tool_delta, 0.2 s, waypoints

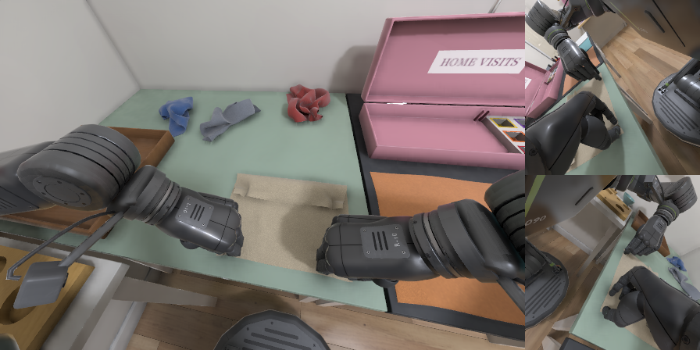R 99 321 49, -1 100 0, -98 -1 19, 12, tips 15 28 124, 15 66 126, 6 43 74, -10 40 66, -21 39 59. L -90 322 86, 1 100 0, -98 1 19, 0, tips 16 -37 123, 16 -56 124, 6 -44 67, -10 -41 60, -21 -41 54. Base. Head 12 32. Camera 1116, -6 79 61, 100 7 0

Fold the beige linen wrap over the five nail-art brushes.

R499502503500500500493t500505500i501492500m500500500r500500500l501500499 L501498501500500500501t500495499i501504499m500500498r500499498l500500499 B500500500
